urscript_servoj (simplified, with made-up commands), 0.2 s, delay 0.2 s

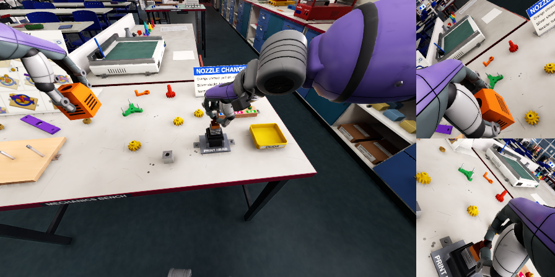R joints 144 34 -109 115 -107 42 -136, 510 25 100, 6 6 -100, 66 75 8, 3, tips 17 33 106, 19 59 108, 7 44 63, -10 43 56. L joints 140 85 -75 133 80 -93 58, 427 320 207, 0 0 -100, -97 -24 0, 45, tips 16 -18 125, 24 -78 126, 6 -78 125, -10 -44 55. Torso joints 302. Camera 196 9 378, 66 8 -75, 12 -99 0
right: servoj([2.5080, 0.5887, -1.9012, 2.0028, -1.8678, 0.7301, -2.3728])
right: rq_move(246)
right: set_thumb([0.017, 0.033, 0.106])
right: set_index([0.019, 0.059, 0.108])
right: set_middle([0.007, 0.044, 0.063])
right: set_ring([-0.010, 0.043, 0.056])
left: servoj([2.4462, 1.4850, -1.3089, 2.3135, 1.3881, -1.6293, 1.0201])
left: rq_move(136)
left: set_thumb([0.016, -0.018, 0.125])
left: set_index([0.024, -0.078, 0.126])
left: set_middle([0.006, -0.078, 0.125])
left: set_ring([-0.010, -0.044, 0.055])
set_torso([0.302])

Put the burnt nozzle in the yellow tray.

right: servoj([2.5350, 0.6263, -1.8920, 2.0258, -1.8764, 0.7769, -2.3147])
right: rq_move(255)
right: set_thumb([0.018, 0.042, 0.103])
right: set_index([0.019, 0.050, 0.103])
left: servoj([2.4465, 1.4840, -1.3085, 2.3137, 1.3885, -1.6302, 1.0208])
left: rq_move(177)
left: set_thumb([0.017, -0.037, 0.121])
left: set_index([0.023, -0.069, 0.125])
left: set_middle([0.006, -0.069, 0.123])
